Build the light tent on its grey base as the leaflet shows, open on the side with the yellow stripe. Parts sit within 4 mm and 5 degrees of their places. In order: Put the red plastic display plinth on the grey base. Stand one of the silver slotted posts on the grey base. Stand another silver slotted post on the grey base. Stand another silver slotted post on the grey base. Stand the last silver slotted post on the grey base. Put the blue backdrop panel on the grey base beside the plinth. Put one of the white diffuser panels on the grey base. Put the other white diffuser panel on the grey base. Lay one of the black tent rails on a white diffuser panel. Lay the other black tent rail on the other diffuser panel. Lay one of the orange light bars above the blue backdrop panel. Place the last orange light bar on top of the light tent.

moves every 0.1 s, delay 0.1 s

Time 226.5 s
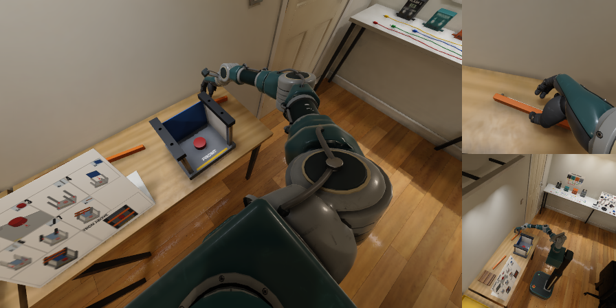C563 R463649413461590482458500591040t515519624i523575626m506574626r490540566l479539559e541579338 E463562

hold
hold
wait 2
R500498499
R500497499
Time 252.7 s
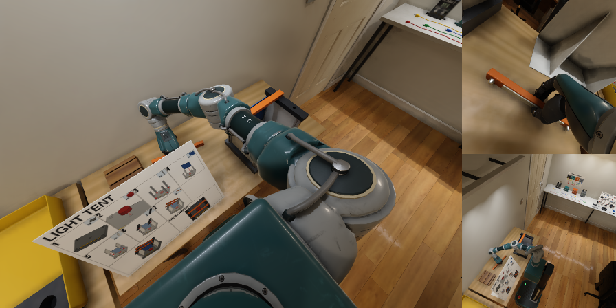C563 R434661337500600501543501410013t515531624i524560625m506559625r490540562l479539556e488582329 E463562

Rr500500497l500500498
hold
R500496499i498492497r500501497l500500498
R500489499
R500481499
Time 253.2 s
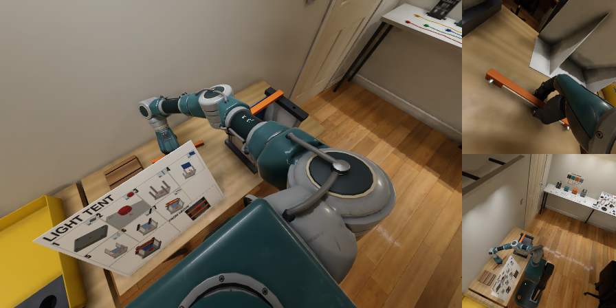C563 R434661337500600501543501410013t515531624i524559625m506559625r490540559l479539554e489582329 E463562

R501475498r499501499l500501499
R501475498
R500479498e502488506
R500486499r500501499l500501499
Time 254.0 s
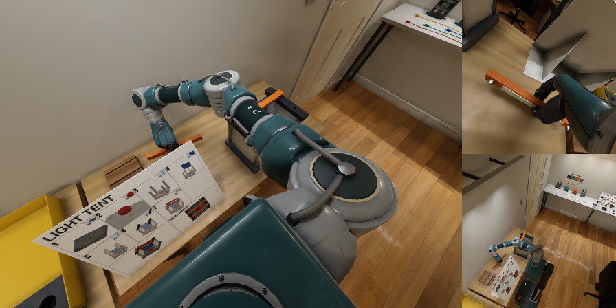C563 R434648337500600501543501410013t515531624i524559625m506559625r490542556l478541551e493575333 E463562

R500499498
Re501512496
Re501518494
Re500518494
Re499515494
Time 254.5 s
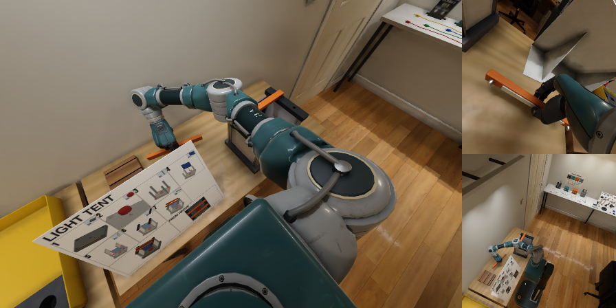C563 R434649337500600501543501410013t515531624i524559625m506559625r490542556l478541551e493579332 E463562

Re499516493
Re498513493
hold
hold
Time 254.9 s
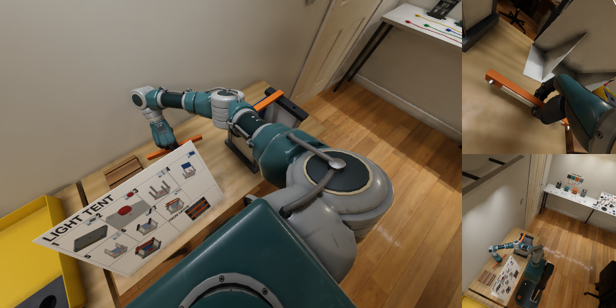C563 R434648337500600501543501410013t515531624i524559625m506559625r490542556l478541551e494585330 E463562

hold
R499490494500501503500
R499479489499502507500
R500467483497503512500
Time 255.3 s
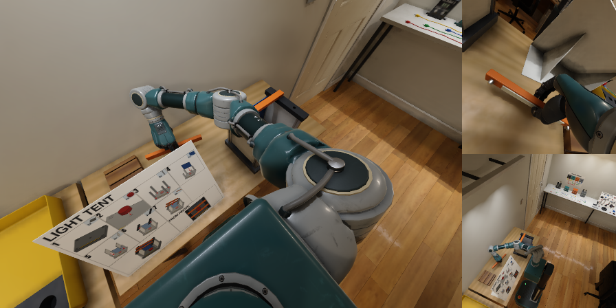C563 R434646336497600501542502409013t515531624i524559625m506559625r490542556l478541551e495586330 E463562

R500460479496503516500
R499455476496503518500
R498453475496504519500
R497452475495504519500
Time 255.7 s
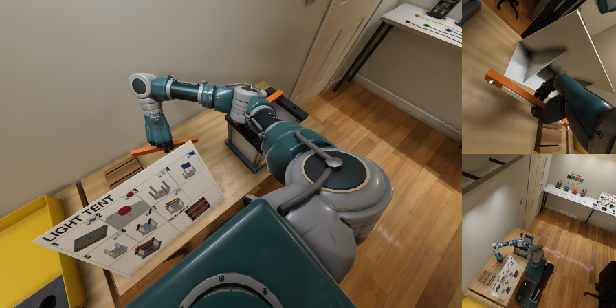C563 R432629327474596497537507407013t515531624i524559625m506559625r490542556l478541551e509586335 E463562

R498454476495504518500
R499454478494505518500
R501455481494506518500e525499503
R503456486493507517500
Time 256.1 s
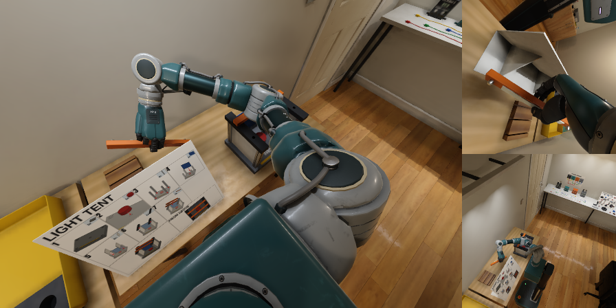C563 R430609318449586493528509405013t515531624i524559625m506559625r490542556l478541551e520587336 E463562

R504456491492508516500
R506459496491509515500
R508461500490511514500
R510464504489512512500
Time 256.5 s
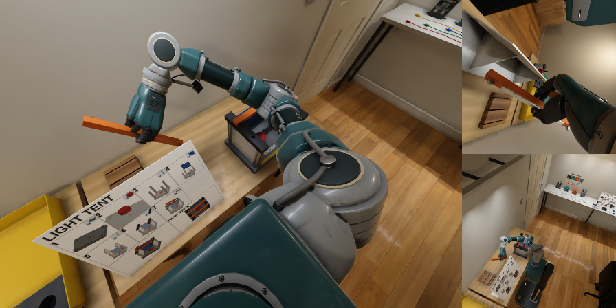C563 R432591315430571493514504401013t515531624i524559625m506559625r490542556l478541551e530587336 E463562

R511466508488512510500
R512469512488512509500
R513472515487513508500e528501494
R514474517487513507500e528499494
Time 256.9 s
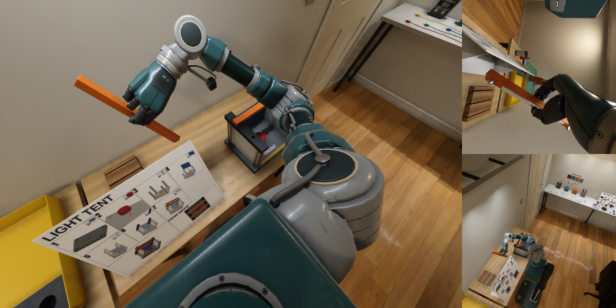C563 R436576320419558495497487401013t515531624i524559625m506559625r490542556l478541551e541588335 E463562

R514475519487513507500e526499493
R515477520487513506500e525500492
R515479521486513505500e525499492
R517481521486513505500
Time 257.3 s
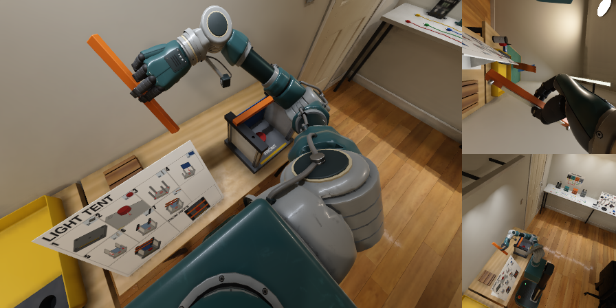C563 R443566329414550501480467408013t515531624i524559625m506559625r490542556l478541551e552588332 E463562

R518483521487513505500
R521486519487513505500
R522489517487514506500
R524492515487514507500
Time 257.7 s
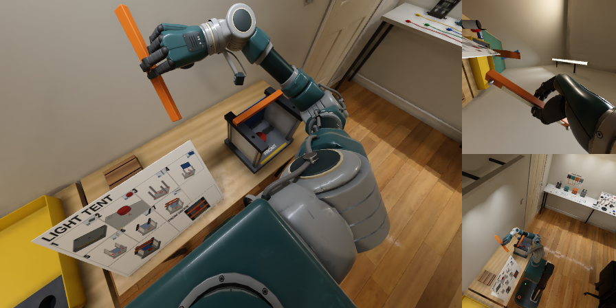C563 R450560337411545507468450419013t515531624i524559625m506559625r490542556l478541551e563587327 E463562

R526494514488513507500
R529498512488513508500
R531502510489514509500e522523464
R533506507489514509500e517532457
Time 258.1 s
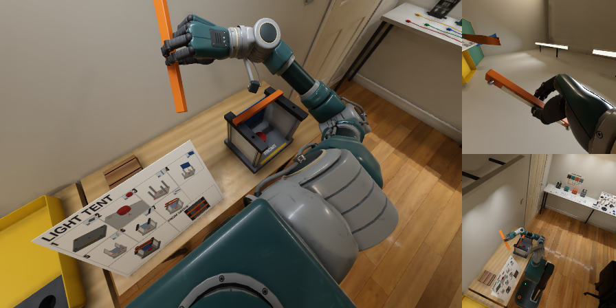C563 R463557345409536519460431440013t515531624i524559625m506559625r490542556l478541551e576589317 E463562

R535509505490513509500e513534453
R537513502491514510500e510535447
R540517501491514511500e505537440
R542521498492514511500e498537434
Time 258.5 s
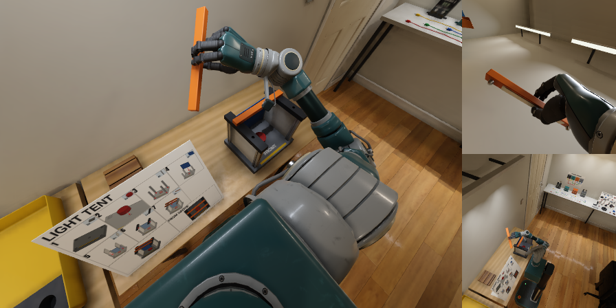C563 R478561348410527533461418459013t515531624i524559625m506559625r490542556l478541551e582603297 E463562

R543524496492514511500e490536431
R544528493493514512500e483533428
R545530492494514512500e476528429
R545531491495514512500e463527433
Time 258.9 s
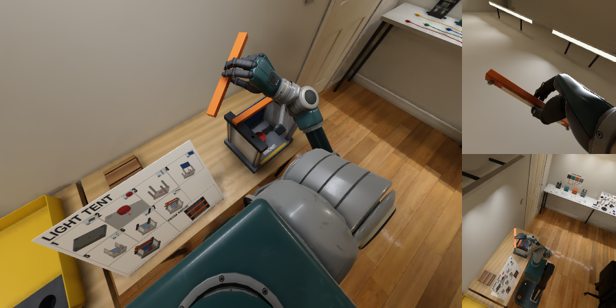C563 R497572347414516549469408476013t515531624i524559625m506559625r490542556l478541551e578617269 E463562

R545532491494514512500e455524440
R544533491494513513500e457516448
R544532492494513513500
R544532492495513512500
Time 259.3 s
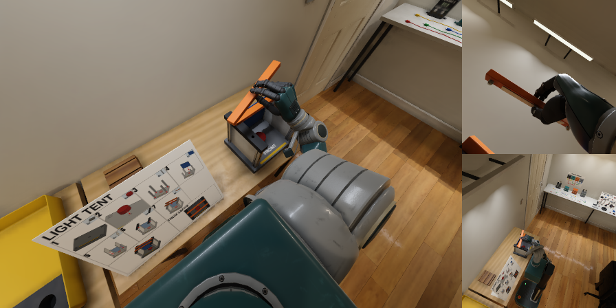C563 R515583345423508563480403488013t515531624i524559625m506559625r490542556l478541551e562626243 E463562

R542532492495513511500
R535534493495511510500e483498478
R526535495496508508500e499494484
R514532498498504505500e503496493
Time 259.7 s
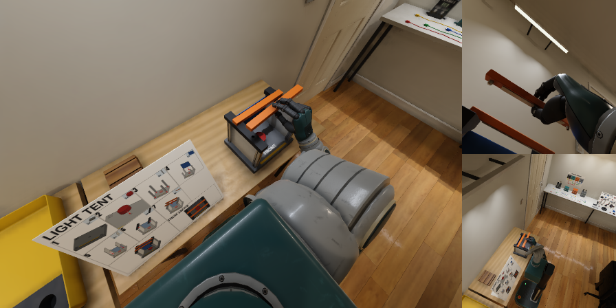C563 R534596342435502576495400498013t515531624i524559625m506559625r490542556l478541551e551627230 E463562

R504526499e499500500
R498515500
hold
hold
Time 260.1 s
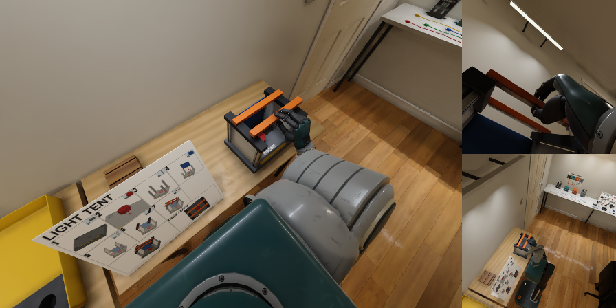C563 R538607342438500578499400500013t515531624i524559625m506559625r490542556l478541551e551626228 E463562

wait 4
R498500501
hold
hold
hold
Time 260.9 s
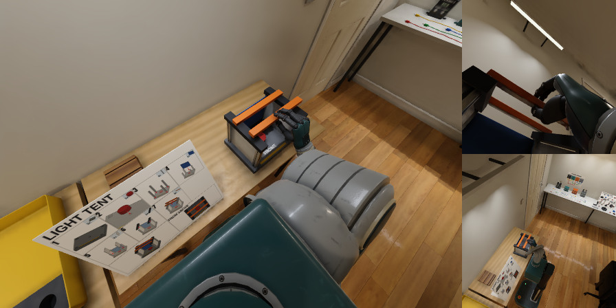C563 R537607342437500578499400500013t515531624i523559625m506559625r490542556l478541551e551626229 E463562

R498502500499500500500
R497504501
R498505500
R499505500
R499506500
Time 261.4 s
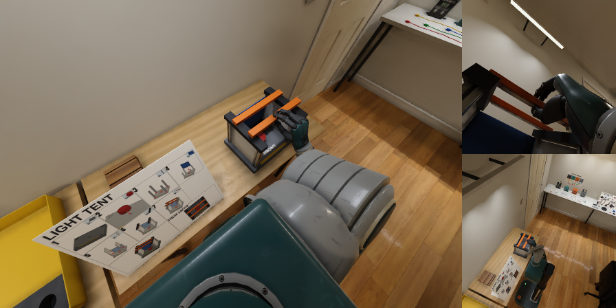C563 R537609342437501578499400501013t515531624i523559625m506559625r490542556l478541551e550626229 E463562

R498507500500499500500
R499508500
R499507500
hold
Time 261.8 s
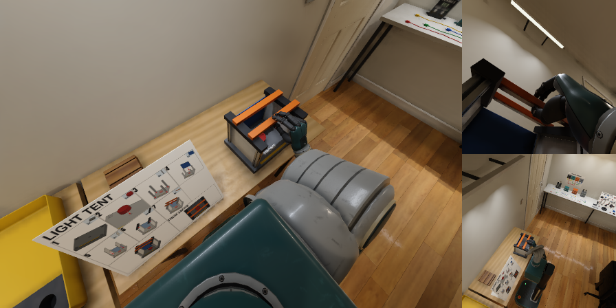C563 R537611342437501578500400501013t515531624i523559625m506559625r490542556l478541551e550627230 E463562

hold
hold
Rt501508498i499496499m500496499
Rt501500500i500499500m500499500
Rt500499500i500501500m500501500
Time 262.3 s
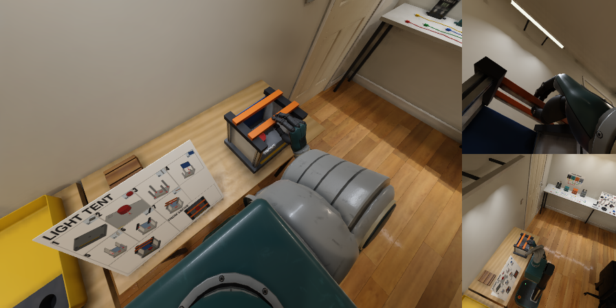C563 R537613342437501578500400501014t515531624i523559625m507559626r490542556l478541551e550627230 E463562

Rt500499500i500502500m500502500
Rt500498500i500502500m500502500
Rt500498500i500503500m500503500
Rt500492500i500510500m500510500r500500503l500499502
Rt500490500i500512500m500512500r500499504l501498505
